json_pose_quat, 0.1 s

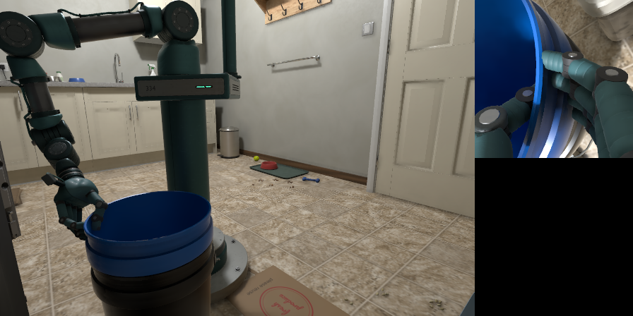R 444 -104 418, 48 62 -63, 39 -79 -48, 5, tips 0 -12 143, 35 -4 141, 12 4 145, -12 20 146, -35 26 147. Camera 985 347 724, -97 -14 -22, -14 99 -2
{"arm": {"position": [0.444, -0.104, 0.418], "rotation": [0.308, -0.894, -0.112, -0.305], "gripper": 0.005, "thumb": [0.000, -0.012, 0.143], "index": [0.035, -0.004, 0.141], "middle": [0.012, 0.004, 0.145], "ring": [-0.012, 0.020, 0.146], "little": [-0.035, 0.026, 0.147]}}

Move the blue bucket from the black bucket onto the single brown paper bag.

{"arm": {"position": [0.445, -0.105, 0.437], "rotation": [0.319, -0.891, -0.107, -0.304], "gripper": 0.000, "thumb": [0.000, 0.023, 0.119], "index": [0.035, -0.007, 0.140], "middle": [0.012, -0.008, 0.139], "ring": [-0.012, 0.000, 0.138], "little": [-0.035, 0.004, 0.140]}}
